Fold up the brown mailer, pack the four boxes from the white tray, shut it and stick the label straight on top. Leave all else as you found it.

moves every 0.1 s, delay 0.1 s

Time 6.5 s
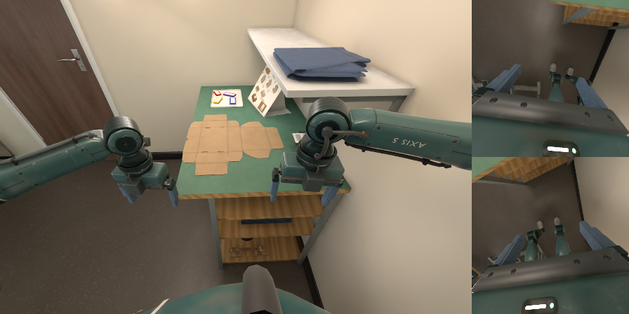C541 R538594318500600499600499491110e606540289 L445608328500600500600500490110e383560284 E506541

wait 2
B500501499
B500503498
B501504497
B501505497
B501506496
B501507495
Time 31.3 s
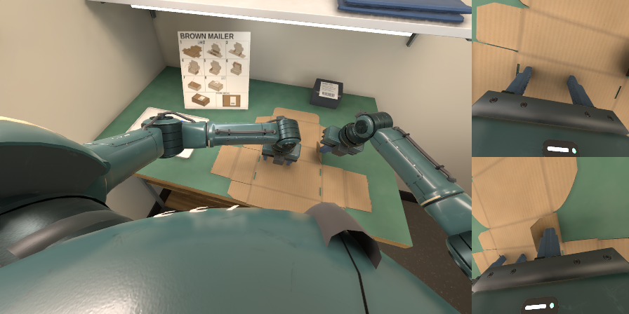C553 R577633357484591539593527474000e598578263 L538640351509595530596500473071e459579324 E524553

R484519506502500510500
R495508503
hold
hold
R505492500499499499500e508494500
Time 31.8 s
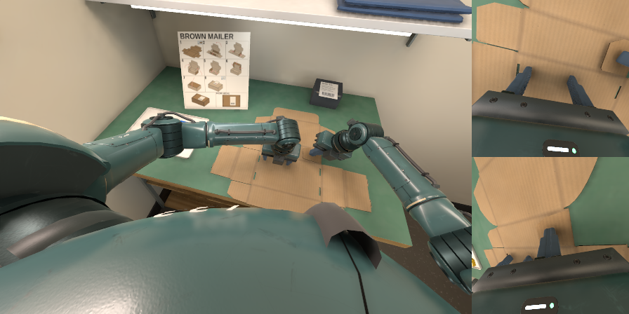C553 R571638359474587541589539475000e593582263 L538641351509595530596500473071e459579325 E524553

R511480498499499498500e515489498
R519468496498500496500
R521465491497500494500
R521471480496500491500
R519482467496500490500
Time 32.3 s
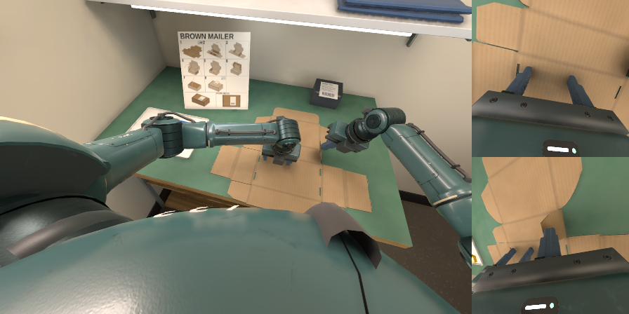C553 R578624355480590538592531475000e600577262 L538641351509595530596500473071e459579324 E524553

R516494458495500490500
R514503454495500490500
R512507453495500491500
R511510452496500491500
R509512452496500492500
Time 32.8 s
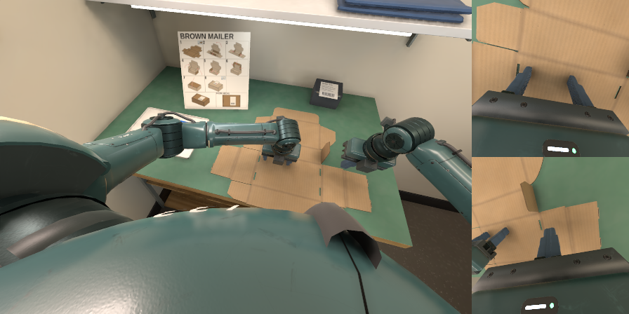C553 R585622331497595532596512474000e613576247 L538641351509595530596500473071e459579324 E524553

R507515452496500493500
R505517453496500494500
R504519455496500494500
R504522461497500495500e507498473
R503526469497500496500e505499478
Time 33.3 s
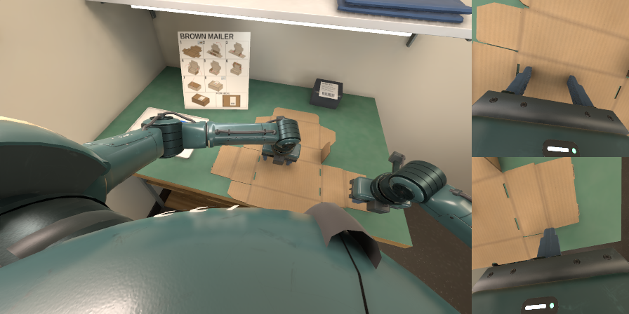C553 R588629306509596527596498473000e620576229 L538641351509595530596500473071e459579324 E524553

R502525483
R501522495499500499500
R501514501
hold
hold
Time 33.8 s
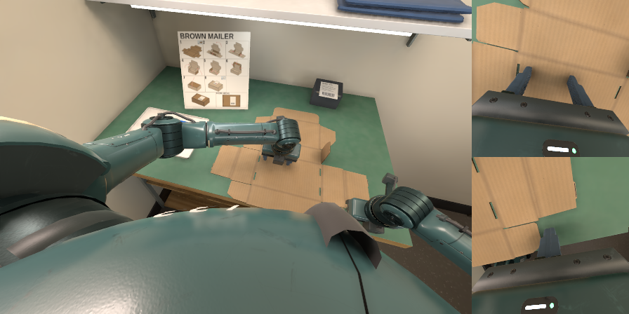C553 R588639299512596525596495474000e620577222 L538641351509595530596500473071e459579324 E524553

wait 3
R502502503
R502502504
hold
hold
R500509503
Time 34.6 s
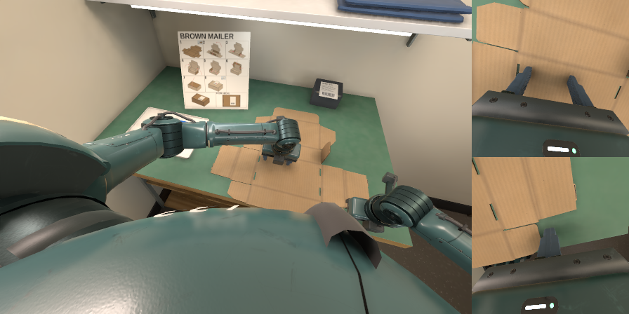C553 R588639299512596525596495474000e620577223 L538641351509595530596500473071e459579324 E524553

R499515505500501500500
R497513505
R494510505
R490510507
R486508508 L500519499
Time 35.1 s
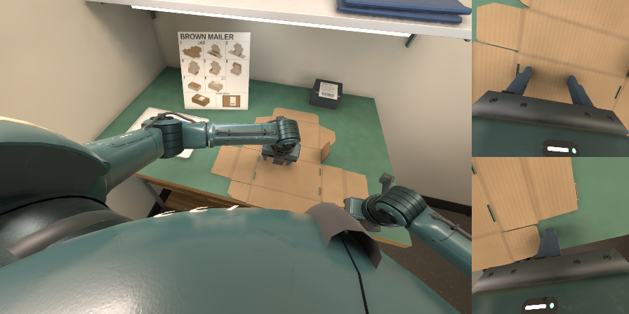C553 R588641300514596525596493472000e619579224 L538641351509595530596500473071e459579325 E524553

R485506508
R488502506
R491493505
R492483504
R487478506501499503500
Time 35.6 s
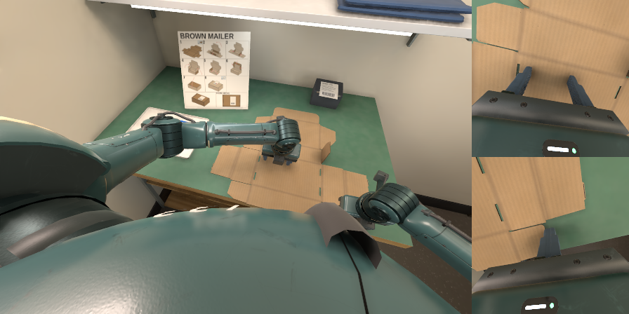C553 R585639301514596524596493472000e617580226 L538640351509595530596500473071e459579324 E524553

R483480507501499505500
R480484508502499507500
R477490508502499508500
R469499508503500513500
R460509508504499518500
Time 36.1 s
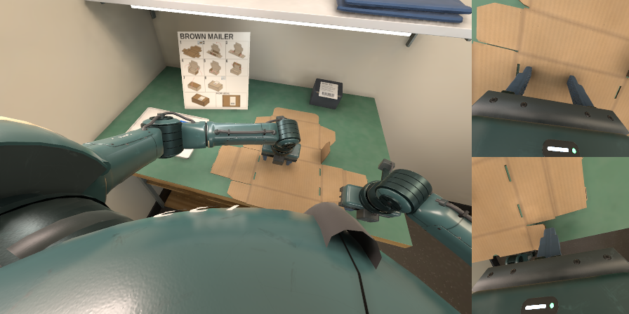C553 R579628303509596526596499472000e618578229 L537641351509595530596500473071e459579325 E524553

R461515509505500519500e493511495
R466516510505500518500
R467527510503499518500
R473528509503499515500
R484518506502500510500
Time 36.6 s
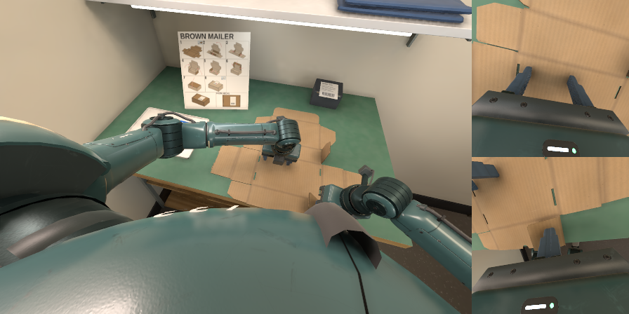C553 R560635307479592533592530474000e613585227 L538641351509595530596500473071e459579324 E524553

R494507503
R495507502
hold
R496505501
R501494499499499500500
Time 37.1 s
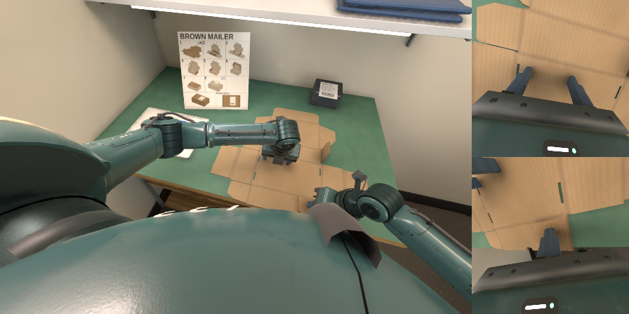C553 R558638308472589535589538475000e612587226 L537641351509595530596500473071e459579325 E524553

R508481496499499499513
R516469497499499497500
R519466498498500495525
R518470503497500494500
R517477509497500493521
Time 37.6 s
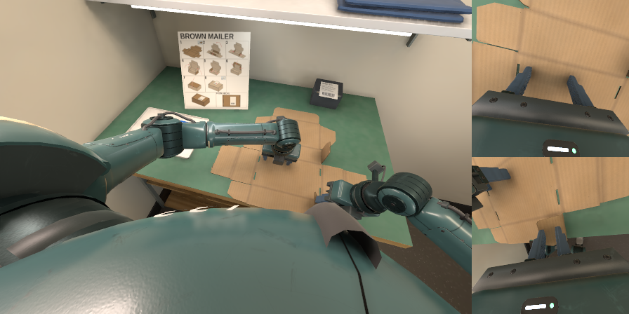C553 R563625306477592533591532475025e616581226 L538641351509595530596500473071e459579324 E524553

R515488519497499492500
R513498528497500491520
R512504534497500491500
R512506537497500491520
R513507537497500491500
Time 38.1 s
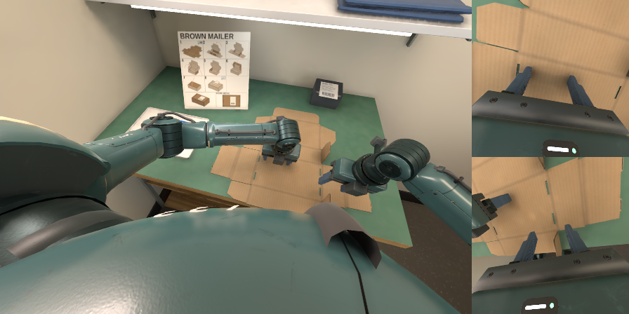C553 R570621318491596528595517474061e615579238 L538641351509595530596500473071e459579324 E524553

R513507536497500491518
R512510535497500491500
R510515532497500492505e485494528
R507524521498500495500
R504531510498500498500
